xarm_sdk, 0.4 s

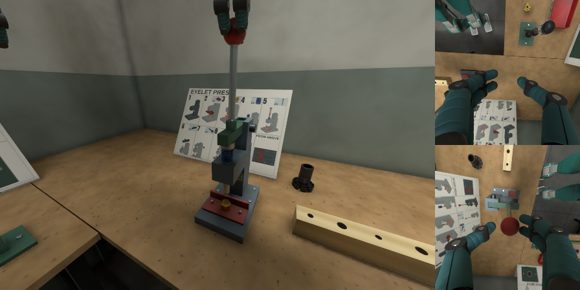R 458 40 363, 1 -1 -100, -99 11 -1, 39, tips 0 -29 145, 12 28 146, -12 28 147. L 337 329 340, 1 -2 -100, 25 97 -1, 33, tips 0 25 145, 12 -24 147, -12 -25 147. Base. Head 11 23. Camera 194 18 285, 90 17 -39, 19 -98 0
right.set_servo_cartesian([458.2, 39.5, 362.8, -179.7, -0.5, -96.2])
right.set_gripper_position(266)
right.move_thumb(0.0, -28.8, 145.1)
right.move_index(11.5, 27.9, 146.4)
right.move_middle(-11.5, 27.6, 146.7)
left.set_servo_cartesian([337.3, 328.5, 339.8, -179.2, 0.9, 165.3])
left.set_gripper_position(221)
left.move_thumb(0.0, 25.4, 145.2)
left.move_index(11.5, -24.2, 146.5)
left.move_middle(-11.5, -24.7, 147.0)
base.move(0.0, 0.0, 0.0)
head.move(10.9, 23.0)

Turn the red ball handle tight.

right.set_servo_cartesian([457.0, 42.0, 360.8, -180.3, -0.5, -42.8])
right.set_gripper_position(190)
right.move_thumb(0.0, -21.9, 145.1)
right.move_index(11.5, 19.5, 146.4)
right.move_middle(-11.5, 26.4, 146.4)
left.set_servo_cartesian([337.3, 328.3, 338.2, -179.2, 0.7, 165.3])
left.set_gripper_position(222)
left.move_thumb(0.0, 25.8, 145.1)
left.move_index(11.5, -23.7, 146.4)
left.move_middle(-11.5, -24.8, 147.0)
base.move(0.0, 0.1, 0.0)
